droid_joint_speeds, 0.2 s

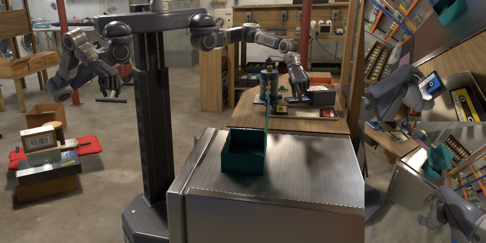R joints 96 65 -48 120 105 -105 -21, 298 -319 1056, -1 0 -100, 71 71 -1, 19, tips 15 23 125, 15 70 125, 6 44 74, -10 40 66, -21 40 59. L joints 94 89 -96 91 102 -48 -34, 451 470 938, 5 13 -99, -92 39 0, 39, tips 14 -10 124, 15 -84 125, 6 -45 63, -10 -41 56, -22 -41 51. Torso joints 559. Base. Camera 1619 -640 1438, -85 39 -36, 44 90 -5

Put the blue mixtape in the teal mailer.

[0.08, -0.19, -0.13, 0.07, -0.16, 0.01, -0.12, 0.81, 0.000, 0.000, 0.000, 0.000, 0.000, 0.000, 0.000, 0.000, 0.000, 0.000, 0.000, 0.000, 0.000, 0.000, 0.000, -0.17, 0.08, -0.06, 0.52, -0.45, 0.15, 0.75, 0.75, 0.000, 0.000, 0.000, 0.000, 0.000, 0.000, 0.000, 0.000, 0.000, 0.002, -0.008, -0.004, -0.002, -0.005, 0.001, 0.054, 0.000, 0.000, 0.00]
